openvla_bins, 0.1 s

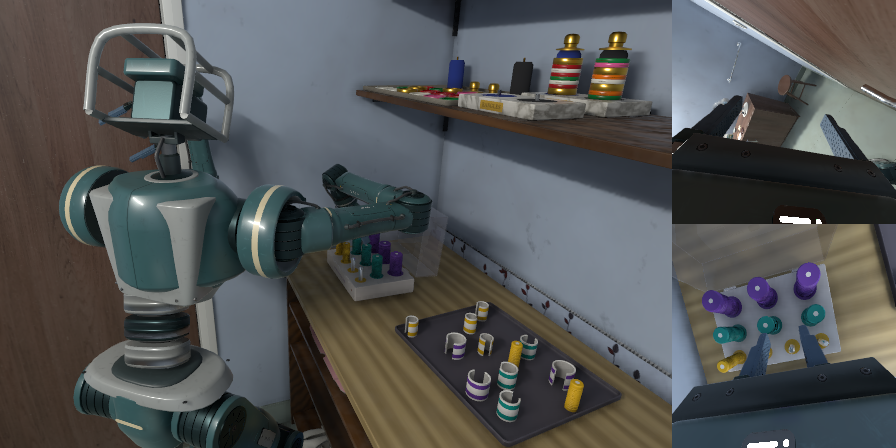R 81 37 1309, 39 80 46, 31 36 -88, 41. L -567 -220 1142, -88 48 -5, 34 68 65, 110. Base. Camera 667, 1 -93 -36

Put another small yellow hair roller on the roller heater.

140 133 115 128 131 129 95 128 128 128 128 128 128 255 128 128 128
